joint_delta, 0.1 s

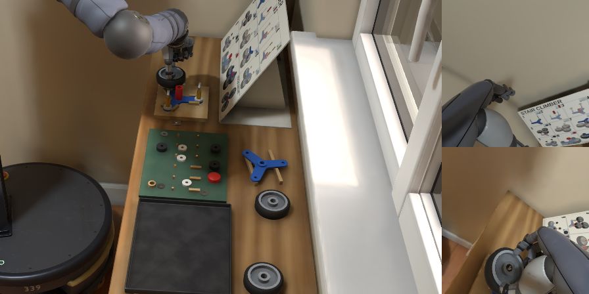R joints 57 49 -95 106 66 -32 -10, 426 -105 841, 0 1 -100, 34 94 1, 32, tips 15 13 124, 16 78 126, 6 44 75, -10 40 67, -21 39 60. L joints 87 -7 -36 71 26 -115 41, 609 -23 1315, 0 0 -100, -100 0 0, 96, tips 15 12 123, 21 -106 124, 4 -106 125, -13 -107 122, -28 -104 102. Torso joints 783. Camera 111 -1605 1815, 24 74 -63, 97 -24 8

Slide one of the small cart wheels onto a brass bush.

R489488494475502510488501t500501501i499502500m500500500r500501499l500501500 L501499500491500505498500
